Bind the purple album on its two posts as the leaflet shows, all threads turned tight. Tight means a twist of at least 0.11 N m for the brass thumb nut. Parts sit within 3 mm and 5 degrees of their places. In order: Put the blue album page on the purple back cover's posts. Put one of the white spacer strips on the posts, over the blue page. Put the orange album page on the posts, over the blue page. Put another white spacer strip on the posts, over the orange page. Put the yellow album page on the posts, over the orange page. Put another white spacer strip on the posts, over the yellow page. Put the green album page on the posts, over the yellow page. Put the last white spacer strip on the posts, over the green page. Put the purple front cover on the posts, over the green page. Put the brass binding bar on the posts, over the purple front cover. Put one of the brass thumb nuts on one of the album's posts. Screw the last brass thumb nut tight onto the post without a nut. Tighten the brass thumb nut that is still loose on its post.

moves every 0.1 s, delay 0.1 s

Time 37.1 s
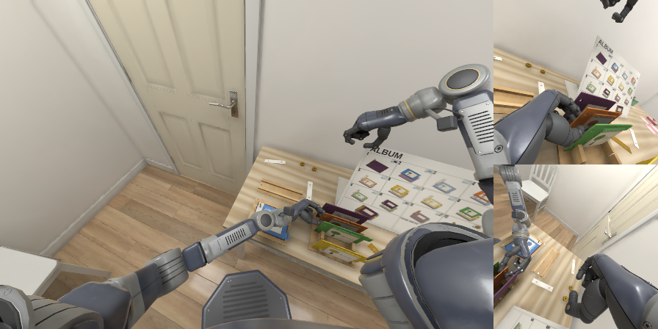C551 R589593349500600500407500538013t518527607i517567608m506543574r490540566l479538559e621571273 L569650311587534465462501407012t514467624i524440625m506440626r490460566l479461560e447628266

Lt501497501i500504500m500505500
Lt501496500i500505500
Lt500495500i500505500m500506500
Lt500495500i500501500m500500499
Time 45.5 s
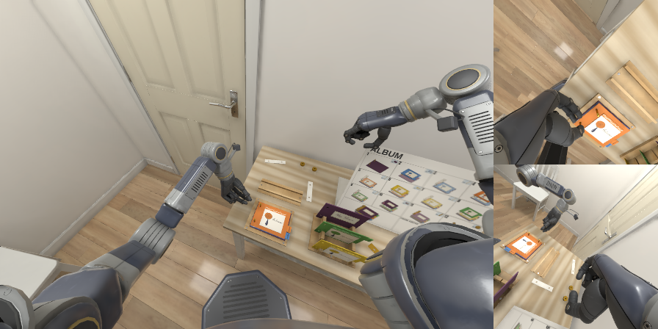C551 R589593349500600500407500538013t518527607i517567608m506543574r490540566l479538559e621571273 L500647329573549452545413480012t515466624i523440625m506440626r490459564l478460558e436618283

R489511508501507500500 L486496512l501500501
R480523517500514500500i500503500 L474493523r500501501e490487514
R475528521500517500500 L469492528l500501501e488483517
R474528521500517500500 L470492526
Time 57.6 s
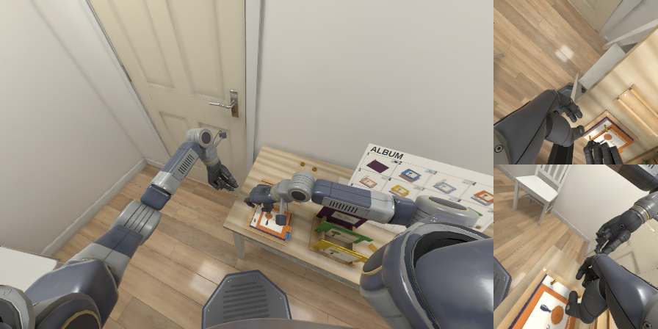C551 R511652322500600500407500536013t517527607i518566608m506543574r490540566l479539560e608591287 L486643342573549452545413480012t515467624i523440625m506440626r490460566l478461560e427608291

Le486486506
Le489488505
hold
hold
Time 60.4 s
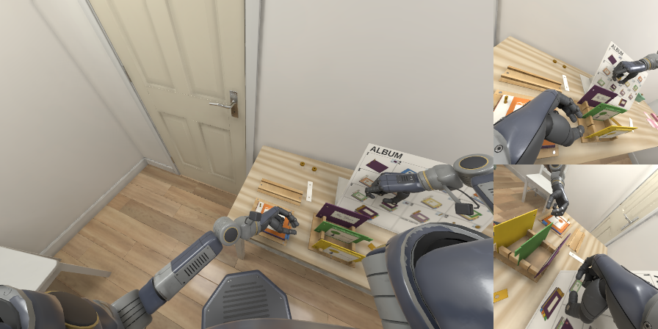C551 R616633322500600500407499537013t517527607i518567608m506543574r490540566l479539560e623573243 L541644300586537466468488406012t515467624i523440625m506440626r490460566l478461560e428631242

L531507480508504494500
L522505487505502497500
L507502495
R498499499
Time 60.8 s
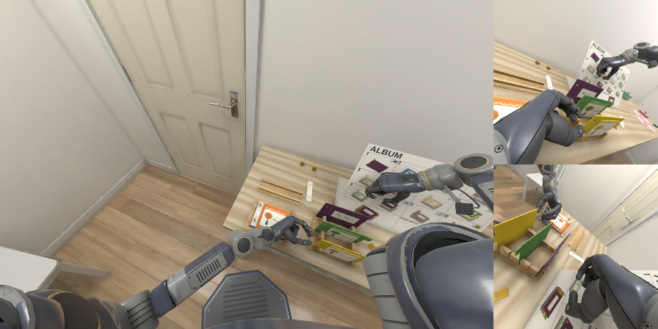C551 R616633323500600500407500537013t517527607i518567608m506543574r490540566l479539560e623573243 L552646293587534465463501407012t515467624i523440625m506440626r490460566l478461560e433632243

hold
hold
hold
hold
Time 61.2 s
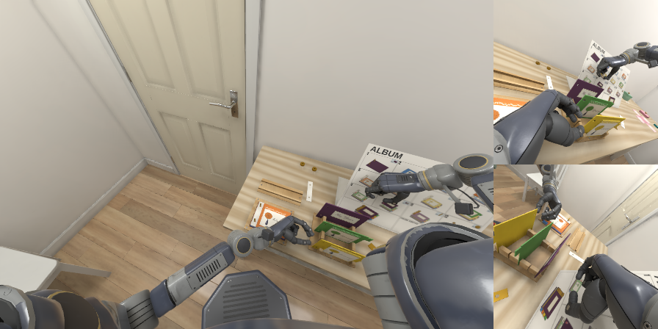C551 R616633323500600500407500537013t517527607i518567608m506543574r490540566l479539560e623572243 L552646294587534465463501407012t515467624i523440625m506440626r490460566l478461560e433632242

Le490497516
Le481492532
Le482490535
Le487490530
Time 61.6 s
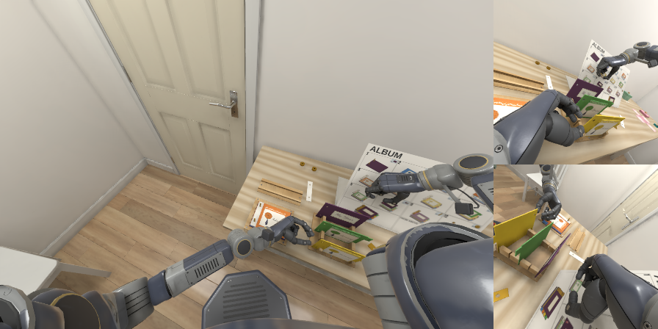C551 R616633323500600500407500537013t517527607i518567608m506543574r490540566l479539560e623573243 L552646294587534465463501407012t515467624i523440625m506440626r490460566l478461560e428631250

Le491491524
Le494492519
Le496494515
Le497495513
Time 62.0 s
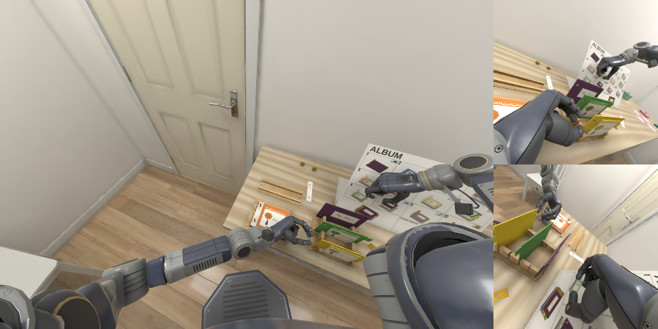C551 R616633323500600500407500537013t517527607i518567608m506543574r490540566l479539560e623573243 L552646293587534465463501407012t515467624i523440625m506440626r490460566l478461560e424627261

Le498495511
Le499496509
Le499496509
Le499496508
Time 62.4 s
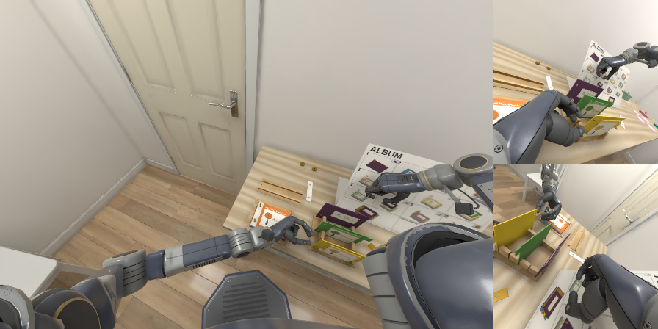C551 R616633322500600500407500537013t517527607i518567608m506543574r490540566l479539560e623572243 L552646293587534465463501407012t515467624i523440625m506440626r490460566l478461560e422624265

Le499496507
Le500497507
Le500497507
Le500497507
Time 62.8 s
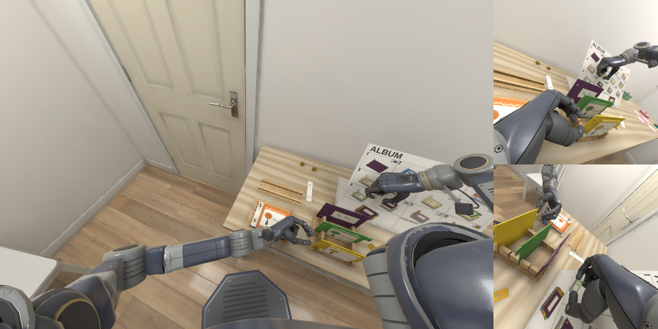C551 R616633322500600500407500537013t517527607i518567608m506543574r490540566l479539560e623573243 L552646293587534465463501407012t515467624i523440625m506440626r490460566l478461560e422623269

Le500496507
hold
Le500498504
hold
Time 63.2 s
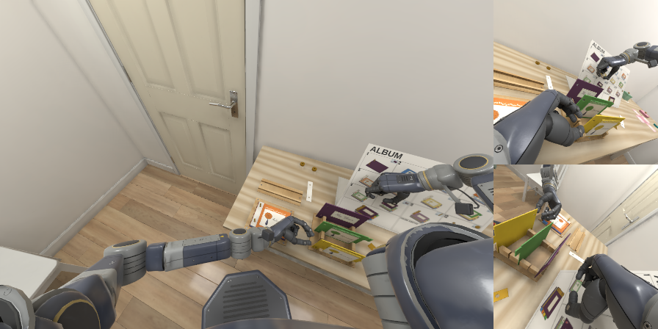C551 R616633322500600500407500537013t517527607i518567608m506543574r490540566l479539560e623573243 L552646293587534465463501407012t515467624i523440625m506440626r490460566l478461560e421621271

hold
hold
L508503495502500499500
L516506491503500499500
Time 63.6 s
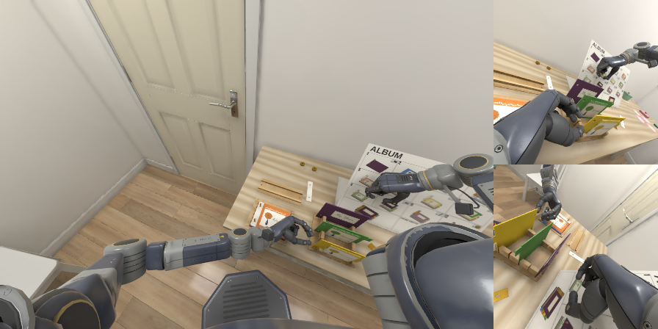C551 R616633322500600500407500537013t517527607i518567608m506543574r490540566l479539560e623573243 L553647293587534465463502407012t515467624i523440625m506440626r490460566l478461560e423622270

L518507489502500499500
L515506491
L508504495
hold
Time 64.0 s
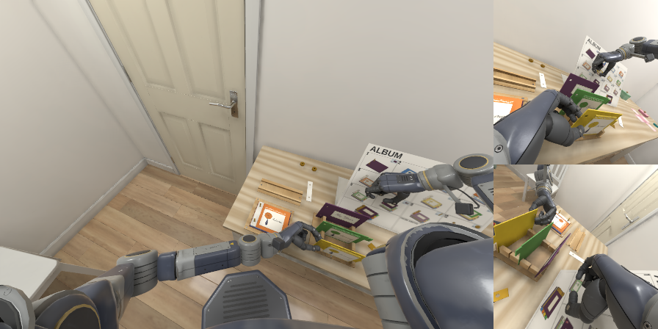C551 R616633323500600500407500537013t517527607i518567608m506543574r490540566l479539560e623573243 L559649290588534466462504407012t515467624i523440625m506440626r490460566l478461560e429626266

hold
hold
L500499498
Le501499504
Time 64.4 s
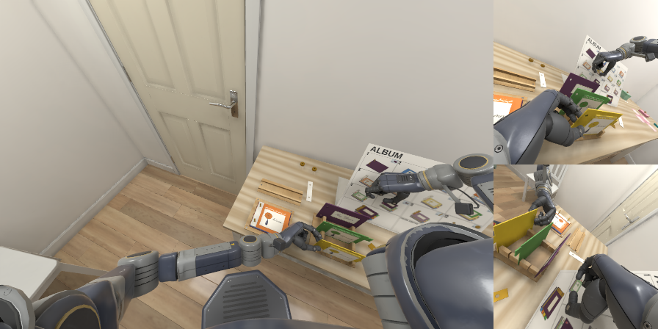C551 R616633323500600500407500537013t517527607i518567608m506543574r490540566l479539560e623573243 L560649290588534466463504407012t515467624i523440625m506440626r490460566l478461560e429627265

hold
Le499496508
hold
Le500495510
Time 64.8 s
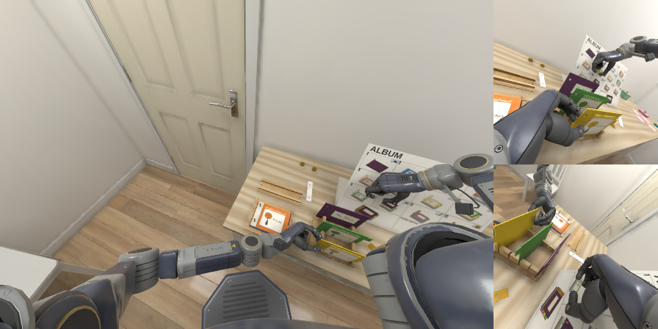C551 R616633323500600500407500537013t517527607i518567608m506543574r490540566l479539560e623573243 L560649290588534466463504407012t515467624i523440625m506440626r490460566l478461560e429626267

Le499494513
Le500493515
Le500491517
Le501490517
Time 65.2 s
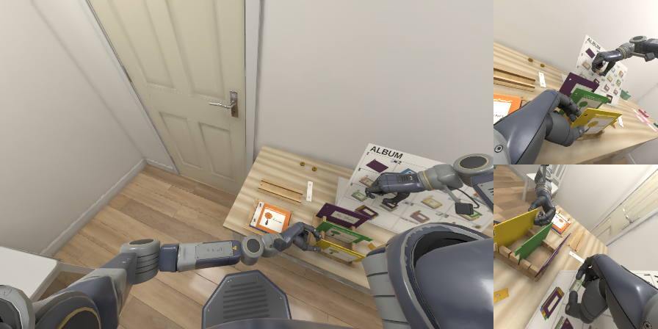C551 R616633323500600500407500537013t517527607i518567608m506543574r490540566l479539560e623573243 L560649290588534466463504407012t515467624i523440625m506440626r490460566l478461560e429623272

hold
hold
hold
Lt500495500i500505500m500506499
hold
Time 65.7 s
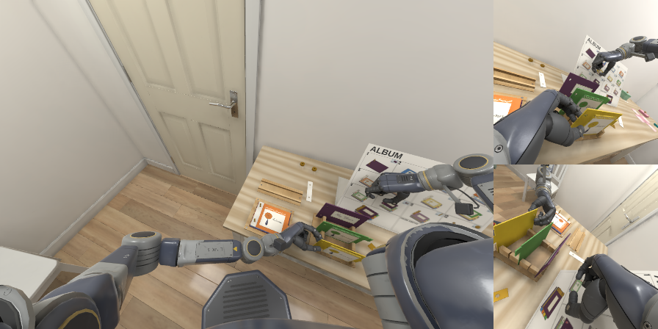C551 R616633322500600500407500537013t517527607i518567608m506543574r490540566l479539560e623573243 L560649290588534466463504407012t515467624i523440625m506440626r490460566l478461560e429621276

Li500505500m500506500
Lt500496500i500506500m500499500
Lt500496500i500501500m500499500
Lt500496500
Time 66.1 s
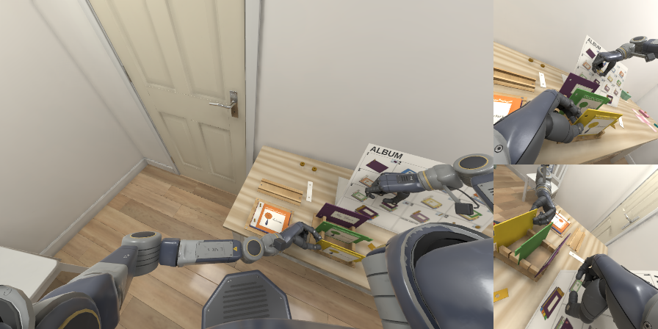C551 R616633322500600500407500537013t517527607i518567608m506543574r490540566l479539560e623573243 L560649290588534466463504407002t515461624i524445626m506444626r490460566l478461560e429621276

Lt500499499i499504498m500503499
Lt500494498i499508498m500505498r500499498l501499498
Lt501489496i498511497m500507497r500500497
Lt501488495m499507497r500500497l501500497
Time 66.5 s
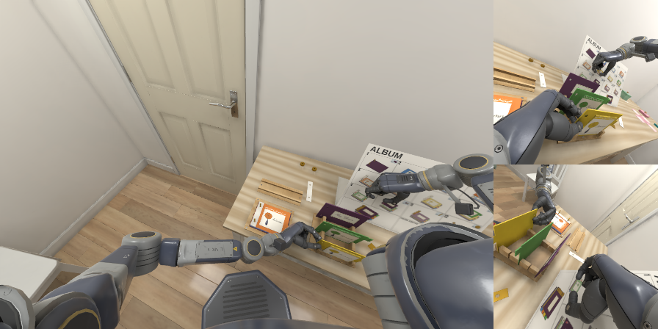C551 R616633322500600500407500537013t517527607i518567608m506543574r490540566l479539560e623573243 L560649290588534466463504407000t515459624i524445626m506445625r490460565l479461559e429621276

Lr500500497l501500497
Lr500500497
Lr500500497l500500498e500505491
Lr500500497l500500498e500510483
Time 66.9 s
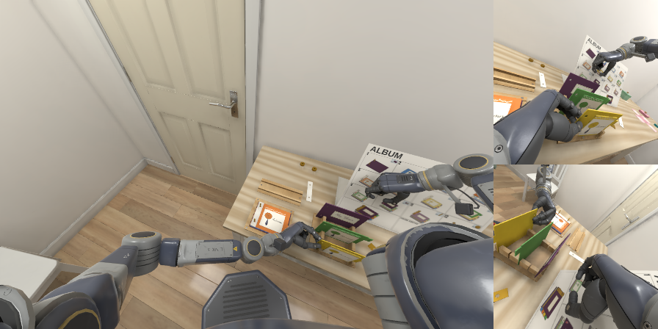C551 R616633322500600500407500537013t517527607i518567608m506543574r490540566l479539560e623573242 L560649290588534466463504407000t515458623i524446626m506445625r490460561l479460555e429621276

Le500509484
Lr500499497l500499498e501507487
Le501505489
hold
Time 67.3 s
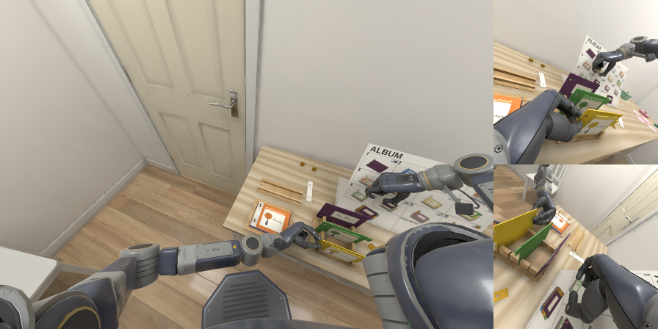C551 R616633322500600500407500537013t517527607i518567608m506543574r490540566l479539560e623573242 L560649290588534466463504407000t515458623i524446626m506445625r490460558l478460553e429625270

Li498510496r500499499l500499499e501504493
hold
Le501503493
Lr500499499l500499499
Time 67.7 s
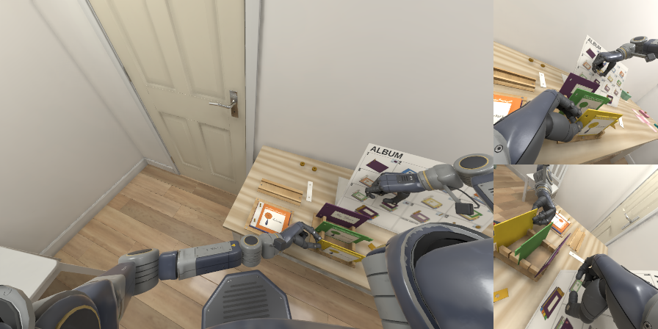C551 R616633322500600500407500537013t517527607i518567608m506543574r490540566l479539560e623572242 L560649290588534466463504407000t515458623i525446626m506445625r490459557l478459552e429626266

Le501502495
hold
hold
hold
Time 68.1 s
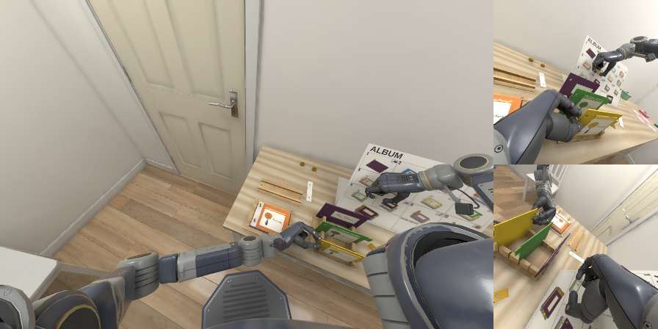C551 R616633322500600500407500537013t517527607i518567608m506543574r490540566l479539560e623572242 L560649290588534466463504407000t515458623i525446626m506446625r490458556l478458551e430627264

L499480498
L499460498
L498451499
L496449500
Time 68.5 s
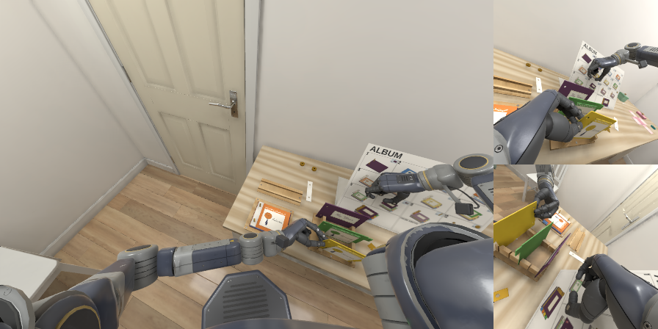C551 R616633322500600500407500537013t517527607i518567608m506543574r490540566l479539560e623572243 L560638289588534466463504407000t515459624i525447626m506446625r490458556l478458551e428625269

L495450502498500501500
L493455505495499503500
L488473508490498505500
L483491510486498507500t503488496m500505498r499499500
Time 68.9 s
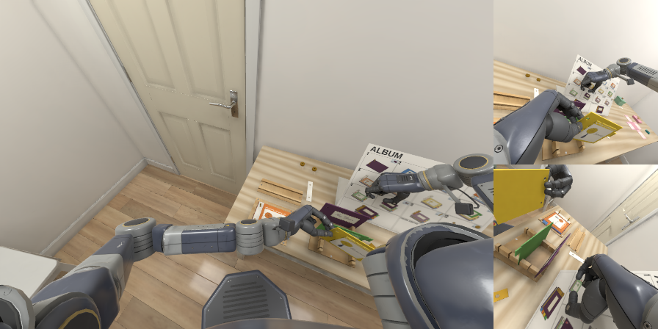C551 R616633322500600500407500537013t517527607i518567608m506543574r490540566l479539560e623573243 L557618291587535465464497407000t514459624i525448626m506446625r490458556l478458551e427615283

L481501512485498509500
L480505513485498509500e488465525
L481506513485498509500e488464522
L481506513485497509500e490463519
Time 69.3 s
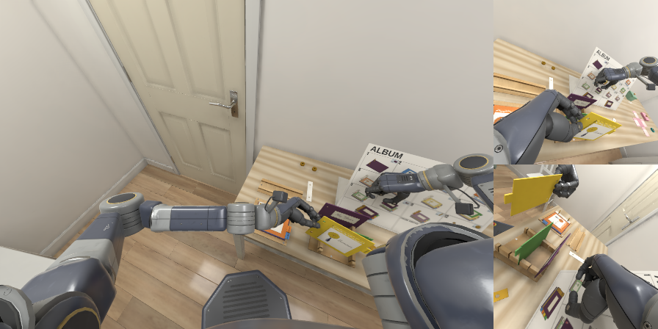C551 R616633322500600500407500537013t517527607i518567608m506543574r490540566l479539560e623572243 L549619297583538460469471409000t515459624i525448626m506446625r490457556l478458551e421601295

L481507513486497509500e490462517
L481507513486498509500
L481506513485498509500
L481506513485497509500
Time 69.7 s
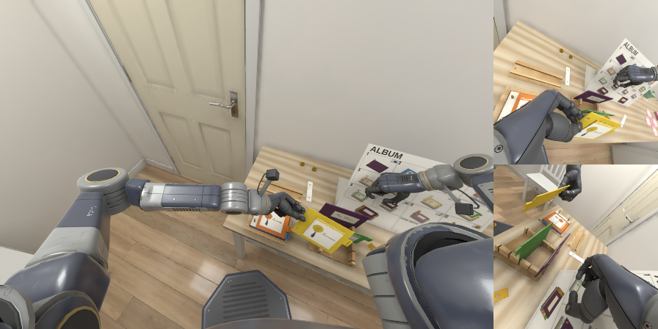C551 R616633322500600500407500537013t517527607i518567608m506543574r490540566l479539560e623573243 L541623303580539454479448418000t515459624i525448626m506446625r490457556l478458551e417585302

L481506513485497509500
L481506513485498508500e496483503
L481506512485498508500e497491501
L481507512484498509500
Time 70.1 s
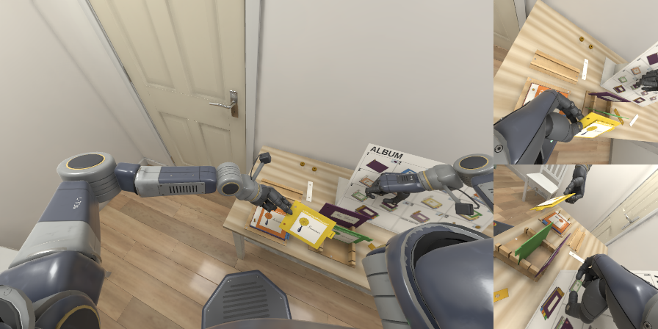C551 R616633322500600500407500537013t517527607i518567608m506543574r490540566l479539560e623572242 L532626309577539449490428431000t515459624i525448626m506446625r490457556l478458551e414575304

L481509512484498509500
L481512512485497509500
L481514512485497509500
L481516512485498508500t504487495i497509496m500505497
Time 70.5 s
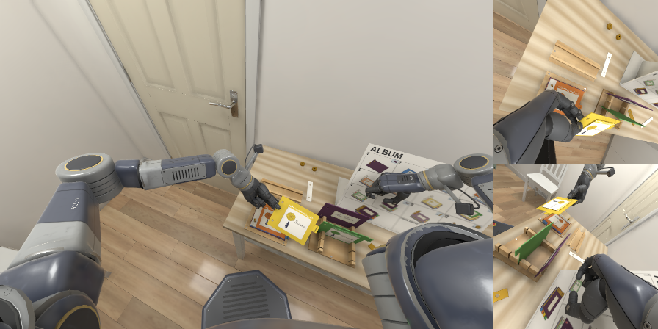C551 R616633322500600500407500537013t517527607i518567608m506543574r490540566l479539560e623572242 L524630315574536443504413451000t515459624i525448626m506446625r490457556l478458551e414575304

L481519512485498508500
L481521513486497509500
L481522513486497509500e515504505
L482523512487498510500e518503506
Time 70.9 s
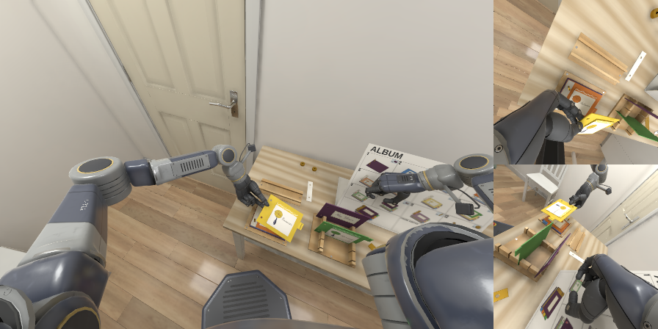C551 R616633322500600500407500537013t517527607i518567608m506543574r490540566l479539560e623573242 L516639321572531438518405473000t515459624i524448625m506445625r490457556l478458551e417579304

L486524509493499511500e518502506
L490524506500499512500e516498506
L495522502506500512500
L498518500510501511500
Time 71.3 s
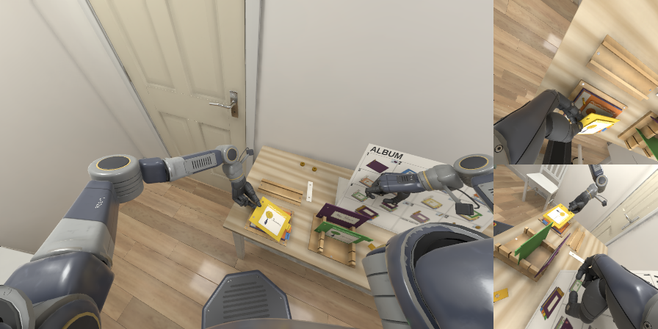C551 R616633322500600500407500537013t517527607i518567608m506543574r490540566l479539560e623573242 L510651325567538437534408480000t515459624i524448625m506445625r490457556l478458551e424579307

L500510498507501507500
L500503499
hold
hold
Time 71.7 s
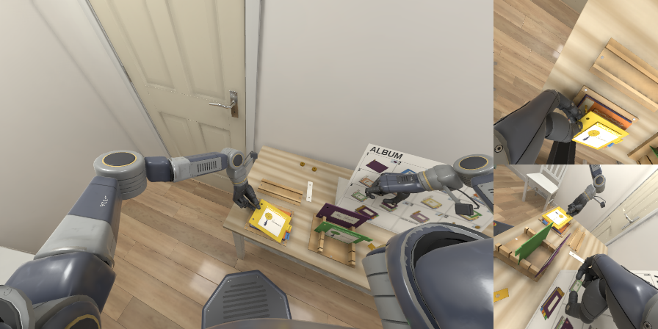C551 R616633322500600500407500537013t517527607i518567608m506543574r490540566l479539560e623573242 L510655325563549439542413473000t515459624i524448625m507445625r490457556l478458551e427577308

L497500499501492500500
L496501500501485500500
L497503500501489499500t504489496m499506497
L499506500
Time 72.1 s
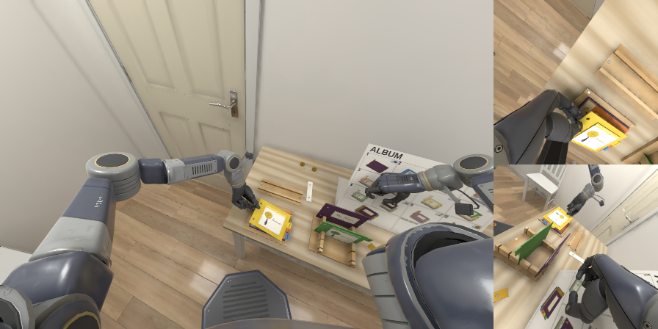C551 R616633322500600500407500537013t517527607i518567608m506543574r490540566l479539560e623573242 L509656326570549449545413478000t515459624i525448625m506445625r490457556l478458551e423578307

L499508500501500500500
L500508499501501500500e502501500
L500505499501500499500
L499501499t502488496i496511496m500503499
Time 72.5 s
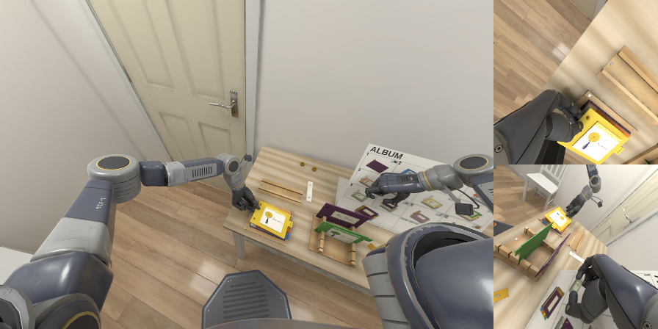C551 R616633322500600500407500537013t517527607i518567608m506543574r490540566l479539560e623573242 L509659326571549450544413478000t516459624i525447626m506446625r490457556l478458551e423579307

hold
Li497510496m500505498
Lt502491497i499508497m500505498
Lt501496499i500503499m500502499
L500498499t500501500i500499500m500499500
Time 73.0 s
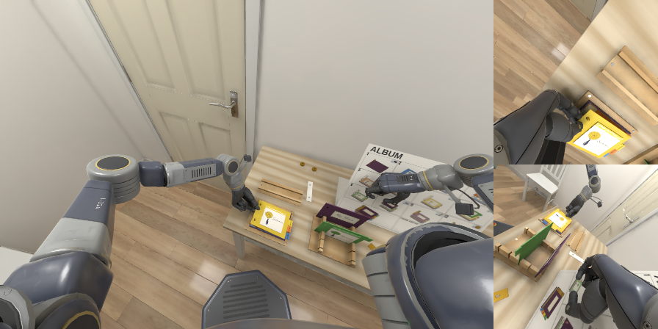C551 R616633322500600500407500537013t517527607i518567608m506543574r490540566l479539560e623573242 L509659326572549450544413477000t516459624i524447626m506445625r490457556l478458551e423579306

L499498499t500502500i500498500m500498500
L497497500t500503500i500497500m500497500
L495498501t500504500i500496500m500496500
L493499501t500504500i499495500r500500503l500500502
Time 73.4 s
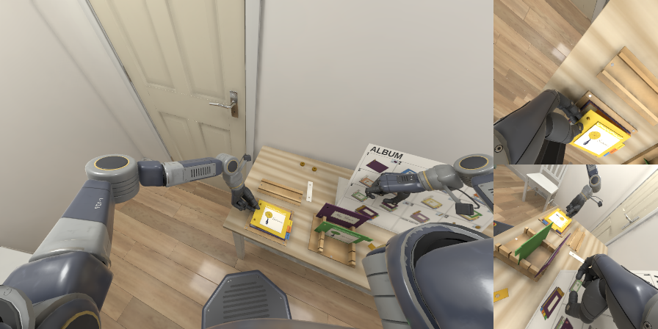C551 R616633322500600500407500537013t517527607i518567608m506543574r490540566l479539560e623573242 L509658326571549450544413477004t515462624i524443626m506442625r490457556l478458551e422579306

L490499502t500504500r500501504l501502505
L488498504i500498499r501504505l501503506
L486492505i500500499r500502505l500501503
L484484505r500499504l500500502
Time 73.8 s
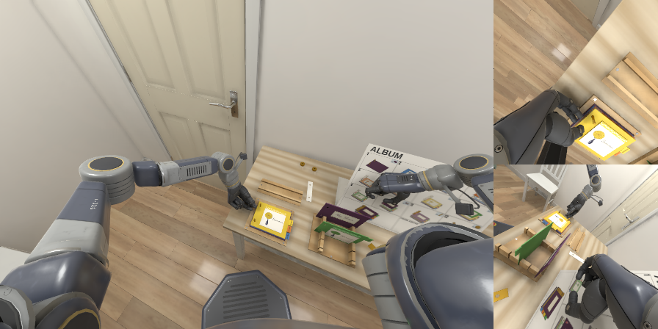C551 R616633322500600500407500537013t517527607i518567608m506543574r490540566l479539560e623573242 L504657328572549450544413477011t515466624i523440625m506440626r490460561l478460556e420579305

L485475504r500499503l500500502e489484500
L489470503r500500502
L494480501
L498493499r500501501l501500501
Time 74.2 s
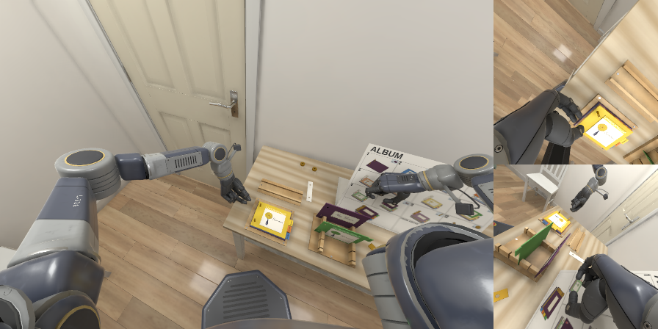C551 R616633322500600500407500537013t517527607i518567608m506543574r490540566l479539560e623573242 L499647330572549450544413477011t515466624i523440625m506440626r490459565l478460558e414572305

hold
Lr500500501
R499497499 L500498499l500501501
R499484499 L500485499
R499470499 L499470499
